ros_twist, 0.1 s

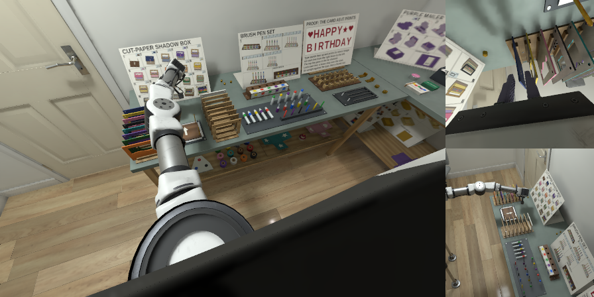R 950 97 100, 1 71 -71, -100 2 0, 22. Base. Camera 238 -24 642, 54 -19 -82, -33 -94 0

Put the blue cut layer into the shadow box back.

twist: {linear: {x: 0.000, y: 0.000, z: 0.000}, angular: {x: 0.00, y: 0.00, z: 0.00}}
gripper: {position: 0.000}
cmd_vel: {linear: {x: 0.000, y: 0.000}, angular: {z: 0.00}}
